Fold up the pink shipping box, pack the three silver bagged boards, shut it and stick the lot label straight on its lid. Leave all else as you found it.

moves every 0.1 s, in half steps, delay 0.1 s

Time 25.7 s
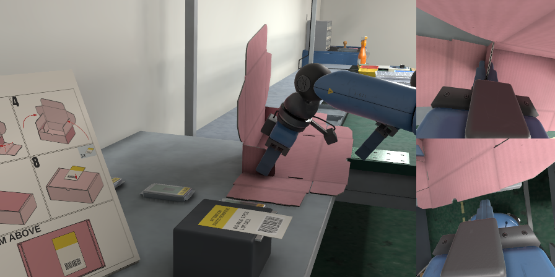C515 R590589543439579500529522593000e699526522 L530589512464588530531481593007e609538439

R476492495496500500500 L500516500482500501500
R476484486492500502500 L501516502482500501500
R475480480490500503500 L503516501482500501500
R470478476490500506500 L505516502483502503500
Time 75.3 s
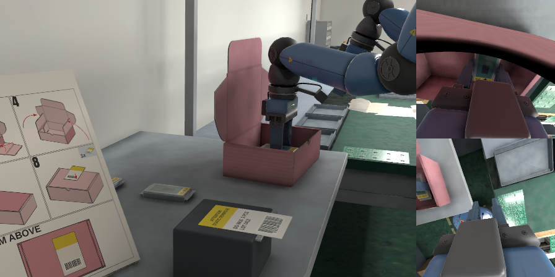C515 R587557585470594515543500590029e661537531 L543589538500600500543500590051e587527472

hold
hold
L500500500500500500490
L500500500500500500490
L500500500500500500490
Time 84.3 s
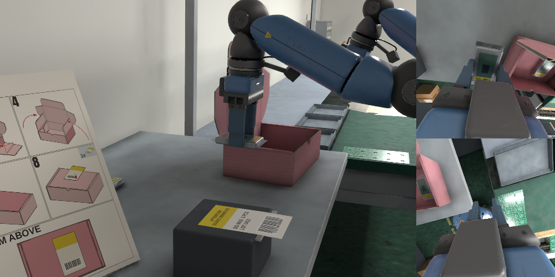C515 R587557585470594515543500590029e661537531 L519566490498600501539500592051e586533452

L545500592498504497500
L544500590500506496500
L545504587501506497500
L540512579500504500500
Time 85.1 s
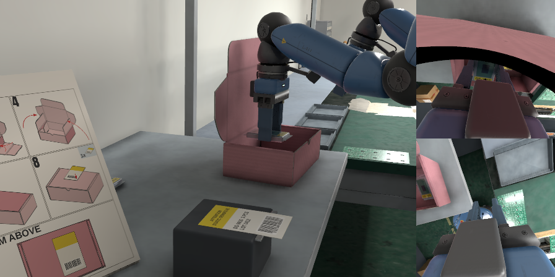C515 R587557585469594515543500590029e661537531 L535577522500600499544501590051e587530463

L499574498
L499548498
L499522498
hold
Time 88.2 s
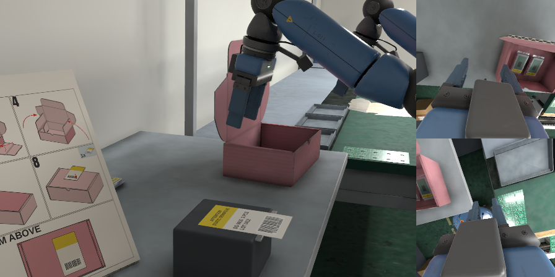C515 R587557585469594515543500590029e661537531 L513555485477597510540500592079e590534447

L423484470503498514500
L413488489504498511500
L404492506504496511500
L399496520505496513500
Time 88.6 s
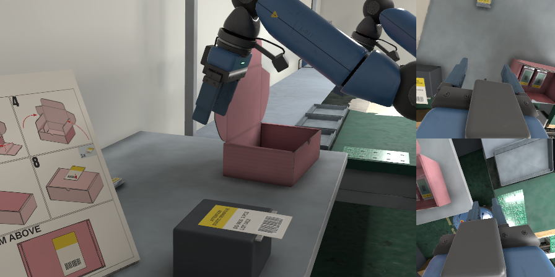C515 R587557585469594515543500590029e661537531 L495552479468594513538501592079e580531448

L397498528505498513500
L396498531505498513500
L396496531505498513500
L396496531504498511500
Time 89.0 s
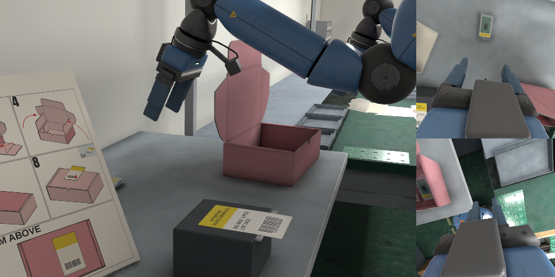C515 R587557585469594515543500590029e661537531 L472552485459590515536501593079e566524452

L396498531504498511500
L396498531505496513500
L420498525506498510500
L464498513
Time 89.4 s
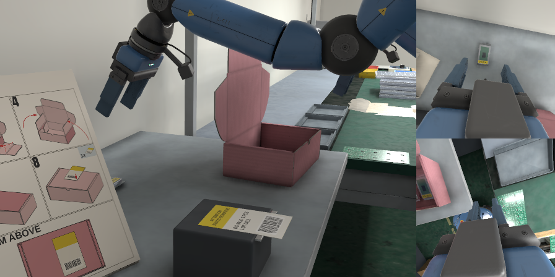C515 R587557585470594515543500590029e661537531 L449551491451586517535501594079e551512456

hold
hold
L503498501
hold
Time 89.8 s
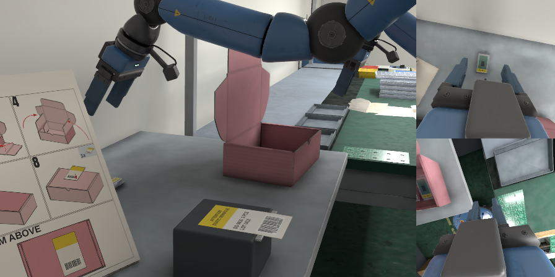C515 R587557585469594515543500590029e661537531 L447551492450585518535500594079e551512456

hold
L499502503
hold
hold
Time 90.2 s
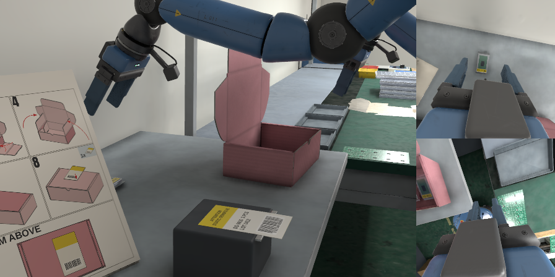C515 R587557585470594515543500590029e661537531 L447551492450585518535500594079e551512457

hold
R500504500 L500502500
R500516500e502518499 L500516500e500518500
R500532500e500536500 L500532500e500536500
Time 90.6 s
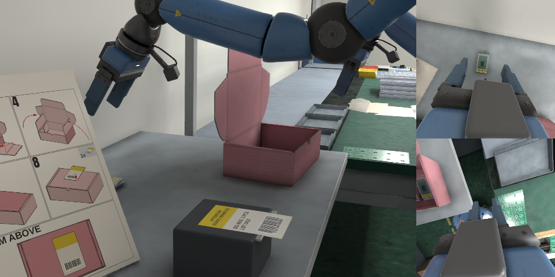C515 R587558585469594515543500590029e661539531 L447552492450585518535500594079e551513457

R500544500e502544499 L500544500e500544500
R500550500e504542495 L497550499e502542499
R500546500e505540497 L500548500e502542499
R500538500e502538499 L502538499e502540499
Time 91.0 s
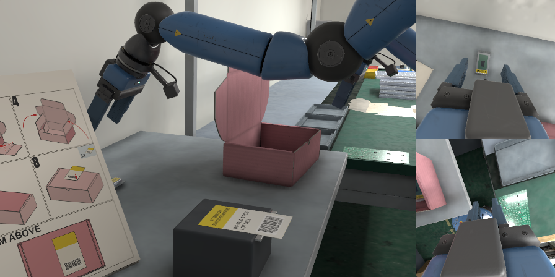C515 R587569585470594515543500590029e661548531 L446563492450585518535500594079e551523457

R500538500e502538499 L502536499e500538500
R502536499e500538500 L500536500e500538500
R502530499e498540501 L500530500e500540500
R500516500e496532505 L500516500e500530500
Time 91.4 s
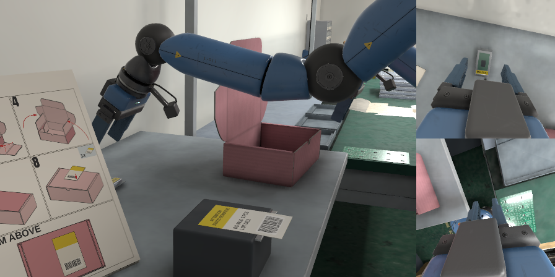C515 R587577585470594515543500590029e661557531 L446571492450585518535500594079e551531457

L500504500
hold
hold
hold
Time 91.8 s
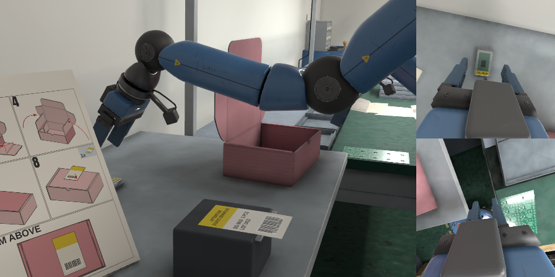C515 R587578585469594515543500590029e661559531 L446572492450585518535500594079e551533457

L498508501
L486544503500498500500
L476576507500496500500
L484580504
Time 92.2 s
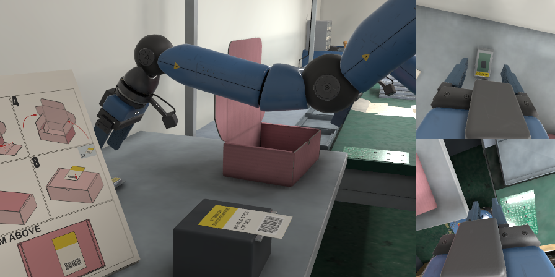C515 R587578585469594515543500590029e661559531 L444579493450585518534500594079e549530457

L494564501
L500534500
hold
hold
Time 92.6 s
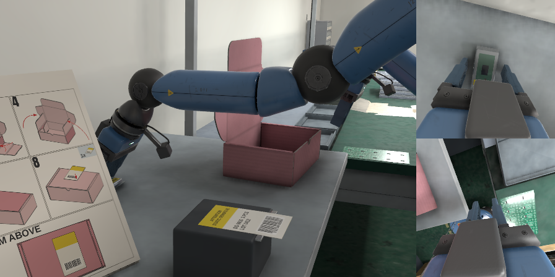C515 R587578585470594515543500590029e661559531 L443590493450585517533500594079e547529458

L500500500500498500497
hold
L500500500500500500500
R500500500
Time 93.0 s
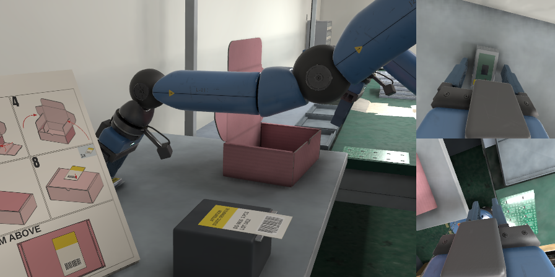C515 R587578585470594515543500590029e661559531 L443590493450585517532500595079e547529458

L502500499500500500497
hold
L500498500500500500497
hold
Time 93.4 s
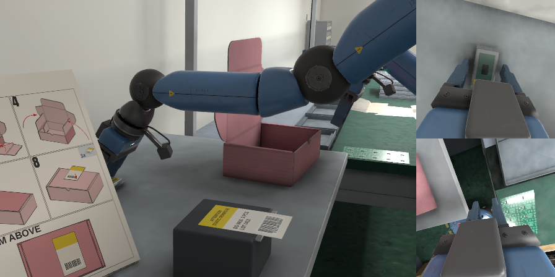C515 R587578585469594515543500590029e661559531 L443590493450585517533500595070e547529458

L500500500500500500497
hold
L500500500500500500497
hold
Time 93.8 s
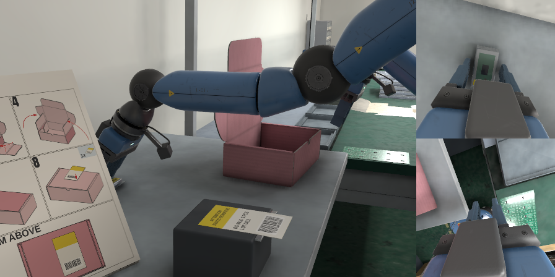C515 R587578585470594515543500590029e661559531 L443590493450585517533500595064e547529458

L500498500500500500497
hold
L500500500500500500497
hold
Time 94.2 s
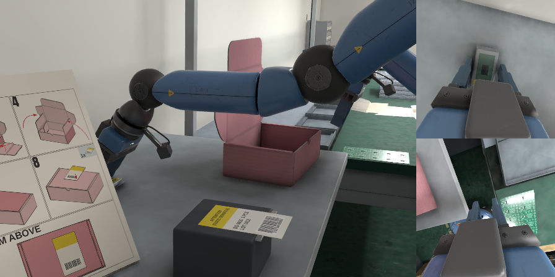C515 R587578585470594515543500590029e661559531 L443590493450585517533500595058e547529458

L500498500500500500497
hold
L502500499500500500497
hold
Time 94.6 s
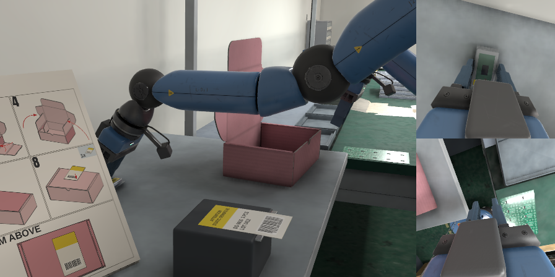C515 R587578585470594515543500590029e661559531 L443590493450585517533500595052e547529458

L500500500500500500497
hold
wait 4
L502498499
hold
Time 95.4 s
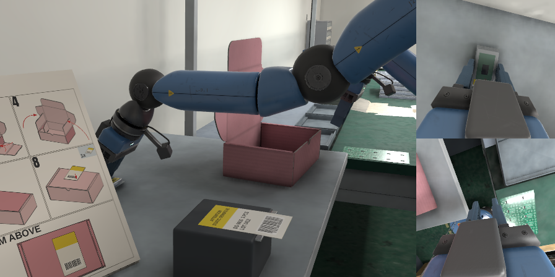C515 R587578585470594515543500590029e661559531 L443590493450585517533500595051e547529458

hold
L499498498
hold
L500492500
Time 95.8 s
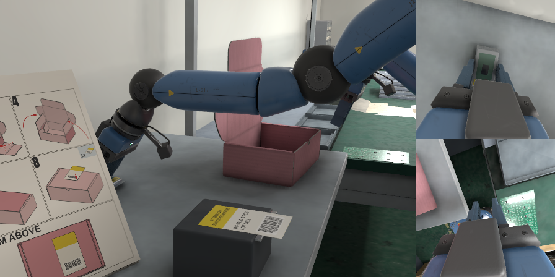C515 R587578585470594515543500590029e661559531 L443590493450585517533500595051e547529458

L503454501
L506416499
L522412494
L543430487500502500500
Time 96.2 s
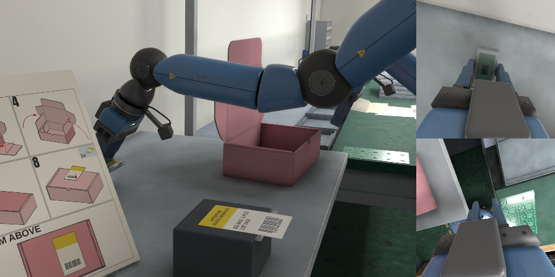C515 R587578585470594515543500590029e661559531 L445575493450585517533500595051e550532457

L571458479
L591480474500502500500
L601488471500504500500
L603490472
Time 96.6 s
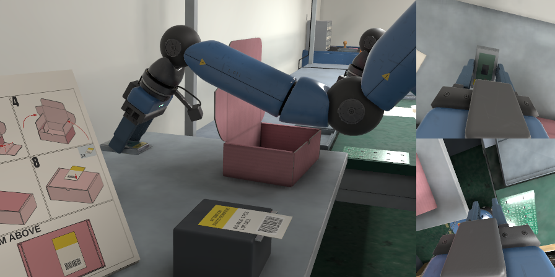C515 R587578585470594515543500590029e661559531 L463569487450585518535500594051e565544452

L605492471500502500500
L605492471500504500500
L605492471499504498500
L603492472
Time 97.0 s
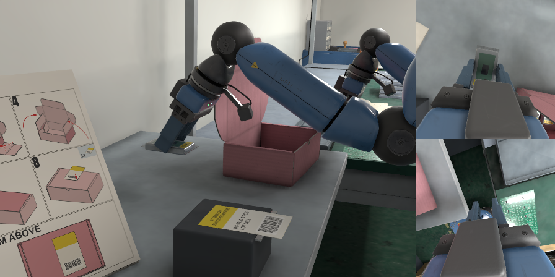C515 R587578585470594515543500590029e661559531 L487566481450584520537500593051e583554446

L599492481499502498500
L596492492500504500500
L587494511500504500500
L577496530
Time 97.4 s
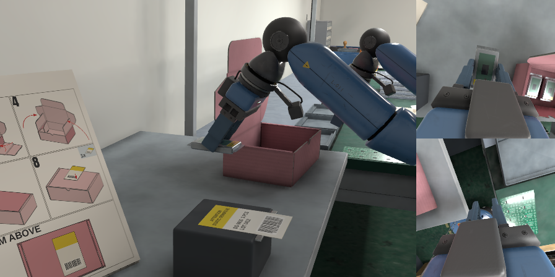C515 R587578585469594515543500590029e661559531 L507565479450584521539500592051e599558441

L565498555499502498500
L556500574
L549500587500502500500
L547500595502504499500
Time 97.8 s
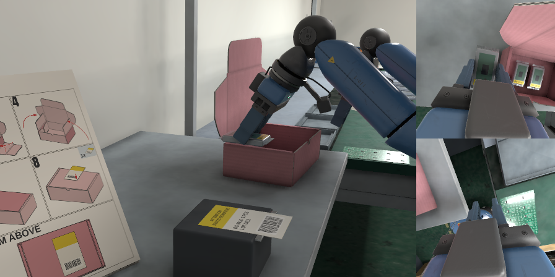C515 R587578585470594515543500590029e661559531 L521564494451585521540501592051e603558442

L546500598
L546500598500502500500
L546500598500504500500
L542502595
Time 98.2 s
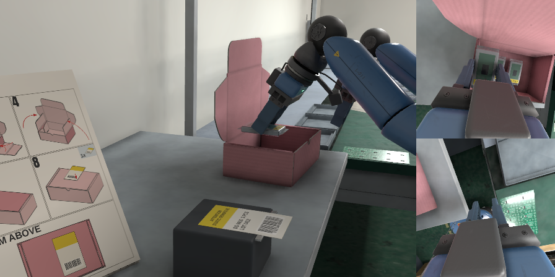C515 R587578585470594515543500590029e661559531 L531564517451585522542501591051e601557450

L536518581
L528538562
L513566536
L501586513502502499500
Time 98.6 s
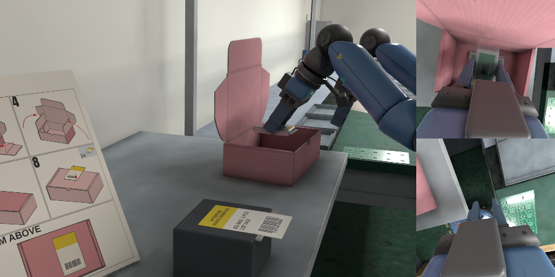C515 R587578585470594515543500590029e661559531 L537573531451585522542501591051e601556454

L498578501
L499554498
L501526497
L500506500
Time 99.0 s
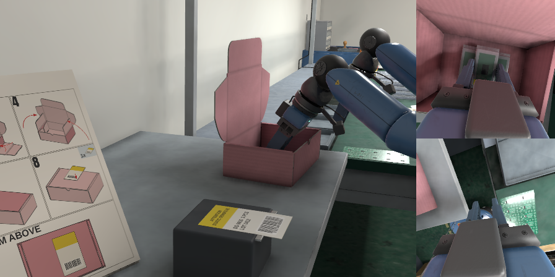C515 R587578585470594515543500590029e661559531 L537586531452585523543500590051e603557451

L500500500
hold
R499500498500496500500 L500500500500500500490
R490498494503484501500 L500500500500500500490
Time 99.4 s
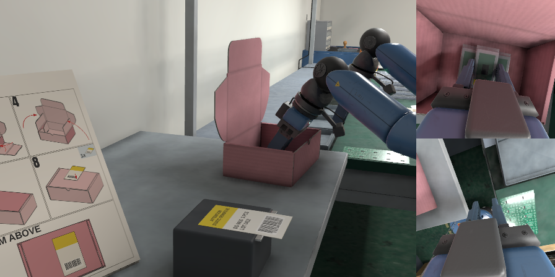C515 R587578585469594514542500591029e661559531 L537586531452585523543500590051e603557451

R481494487503470501500 L500500500500500500506
R478494485503464501500
R478494485504464500500 L500494500500500500509
R477494483504464500500 L502460499
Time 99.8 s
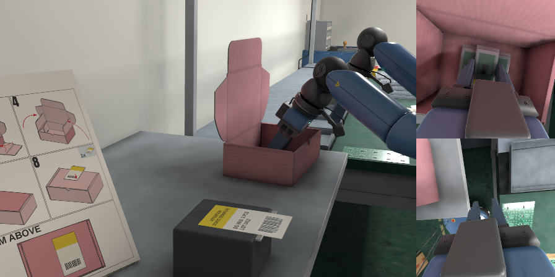C515 R583577582466594509518497598029e658559533 L537585531452585523543500590055e603557451

R478494485503464501500 L501424497500500500504
R478494485504464503500 L499414489498504501500
R479494484504464503500 L498422480498510501491
R479494484503464501500 L494442473494526501500
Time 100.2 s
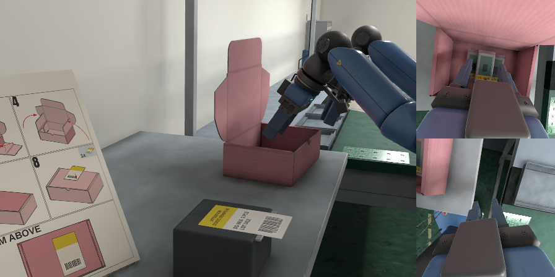C515 R578576578464593502490494599029e656559535 L537568529452585524546501589051e601556454

R479494484504464500500 L491462468489544501493
R479494484504464500500 L490472462489554501500
R479494484503464501500 L490476458489554501492
R478492485503464501500 L489482456488554502500
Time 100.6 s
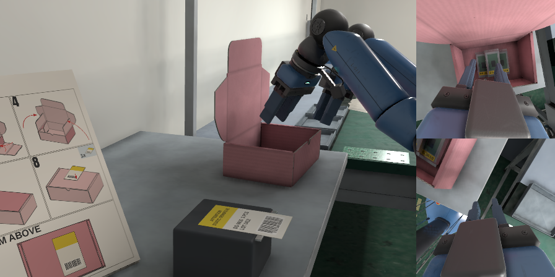C515 R573575575464593494462491592029e651558538 L535561521463586534576507565036e599557451

R479494484504464500500 L488488454488554502494
R479494484503464501500 L490494453489554501500
R480494486503464501500 L489500451489554501500
R479494487505464502500 L486510446489554504500
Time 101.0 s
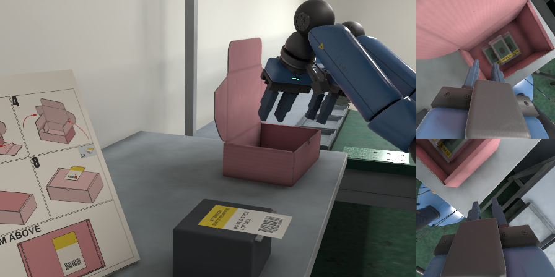C515 R568573572467593487438489578029e646558541 L532559510477589539595513528030e596557449

R479494484506464503500 L484522443489554504500
R479494484506466506500 L483532441490552503500
R480494486506466506500 L481536442490552506500
R479494487506466506500 L481540442490552510500
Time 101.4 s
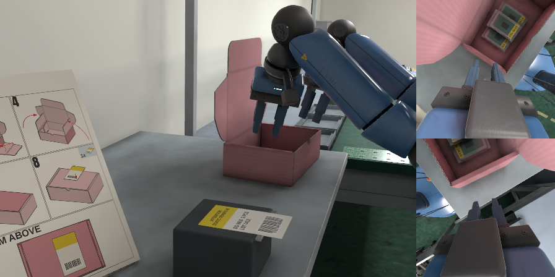C515 R564572568468593482420483557029e642557543 L528566497490591539598517486030e594557445

R479494487507470508500 L480538445492548511500
R489496492505482504500 L488522466495528507500
hold
L502500499
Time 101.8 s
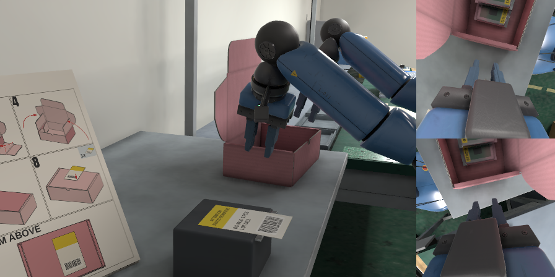C515 R561571566468593481413479544029e640557544 L525571489494592538591521464030e594557443

L503500501500500500500
R500500500
hold
R499492498e502494499 L498492501e498494501
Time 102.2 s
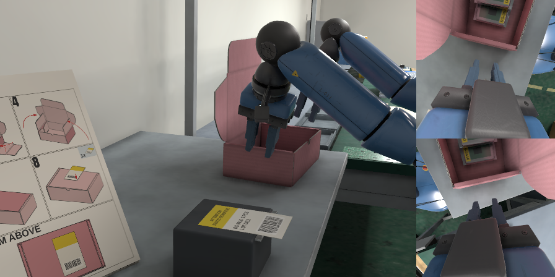C515 R561572566468593481413479545029e640557543 L526571489494592538591521464030e594557443

R500480500e502482499 L500480500e498480501
R500468500e502468499 L500468500e500468500
R502458499e500460500 L502458499e500460500
R502448499e497458502 L500448500e497458502
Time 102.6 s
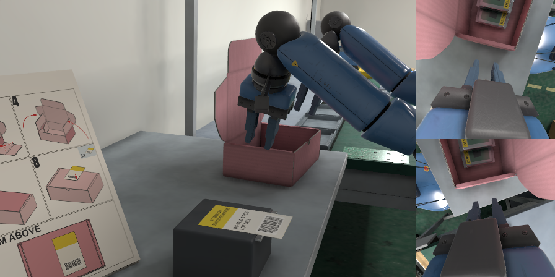C515 R561565566468593481413479545029e640550544 L526564489494592538591521464030e594551443

R500450500e497458502 L500450500e495458503
R500458500e500460500 L500458500e498460501
R500462500e502460499 L500460500e500460500
R500460500e502460499 L500460500e500460500
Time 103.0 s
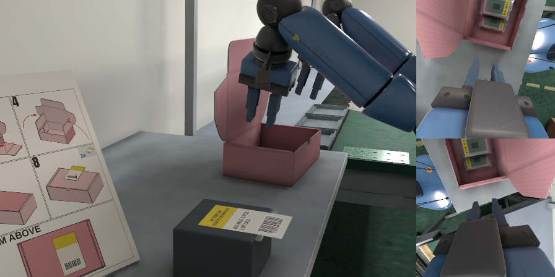C515 R561554566468593481413479545029e640541544 L525554489494592538591521464030e593541443

R500460500e500460500 L500460500e500460500
R502460499e502460499 L500460500e500460500
R502458499e500460500 L500458500e500460500
R500460500e500460500 L502460499e502460499
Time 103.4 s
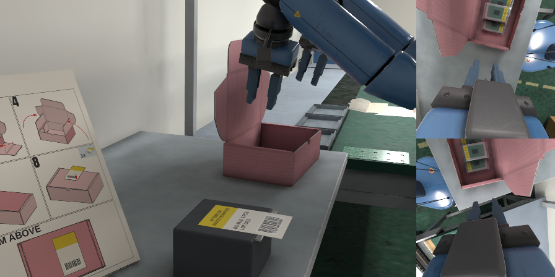C515 R561545566468593481413479545029e640532544 L525545489494592538591521464030e593532443

R500460500e500460500 L502460499e500460500
R500460500e502460499 L500460500e500460500
R500462500e502460499 L500462500e500460500
R500468500e505462497 L500468500e503460498
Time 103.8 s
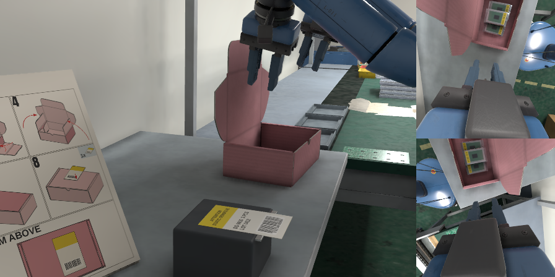C515 R561536566468593481413479545029e640523544 L525536489494592538591521464030e593523443

R500480500e507470496 L500480500e506468499
R500492500
hold
hold
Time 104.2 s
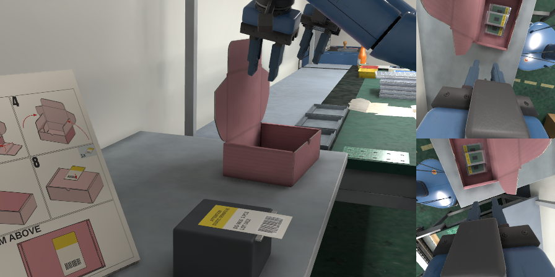C515 R561534566468593481413479545029e640519543 L526534489494592538591521464030e594519443

hold
hold
R464492518499500498500 L464492518499502498500
R430488535500498496500 L429488538497502495500
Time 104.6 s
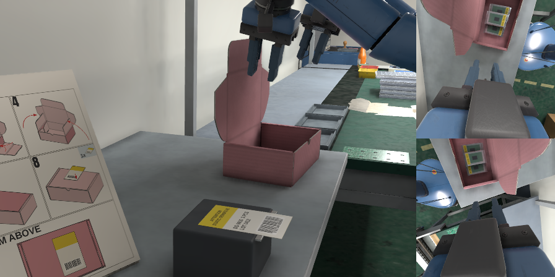C515 R558533568468593480413479545029e637518545 L523533491494593537591520463030e590518444

R420490541498498492500 L419490543494502494500
R427492537498498492500 L425494538494504494500
R454492524500498496500 L452494525
R482494508499500498500 L483494510
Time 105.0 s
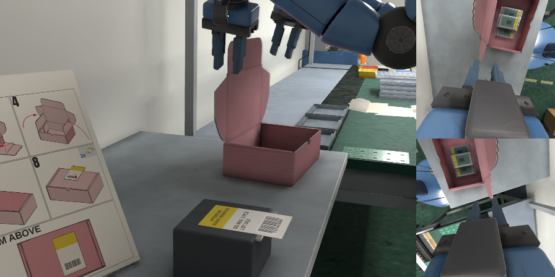C515 R542532576474594479411485543029e622512553 L507532499500594534591515461030e574512451

R500494500 L500494500
L505494497500500500500
hold
hold
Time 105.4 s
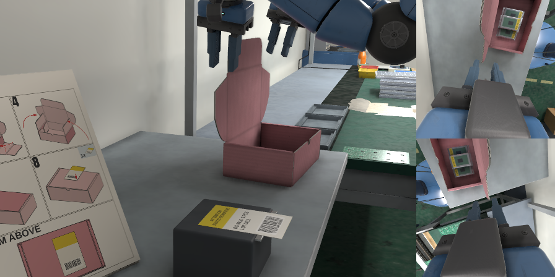C515 R543531575473594478411485544029e621511554 L507531499499594534591515461030e573511452

hold
hold
R500498500 L500498500
R499498498 L500498500
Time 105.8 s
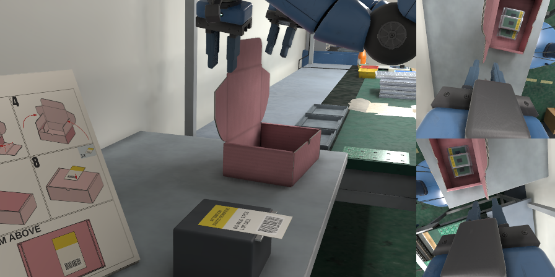C515 R542531576474594478411485544029e621511554 L506531499500594534591515461030e573511452

hold
hold
hold
R487510498496500493500 L494510510498498492500
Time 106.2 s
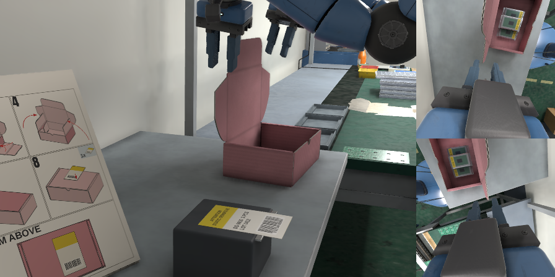C515 R542531576473594478411485544029e621511554 L506531499500594534591515461030e573511452

R477520492494500485500 L490522519494498485500
R477530488492498482500 L492530523492500482500
R481538487492496482496 L497538520492502482496
R487544485495498487500 L504544516493502488500
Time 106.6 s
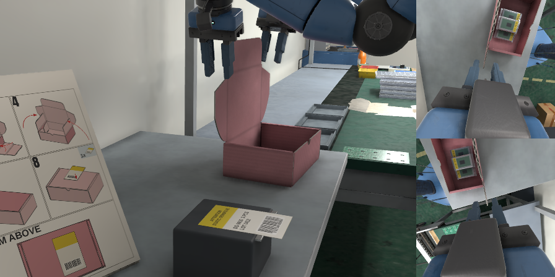C515 R537538573486595472410499543029e614507556 L505538504512595529592500460030e567507456

R493546483497498495495 L510548513497502495495
R501542486 L510540510
R500532488500500500495 L508530509501500502495
R499516494 L505518504
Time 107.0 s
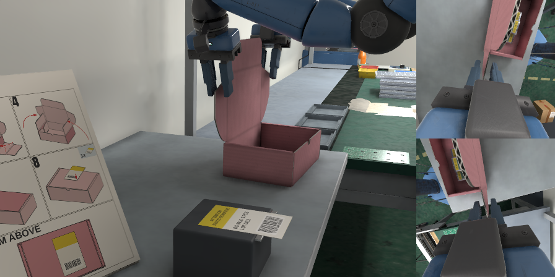C515 R536547570489595471409502542021e613507554 L507547506514595528591498460020e569508457

hold
hold
R500500500500500500495 L498498501500500500495
L500498500
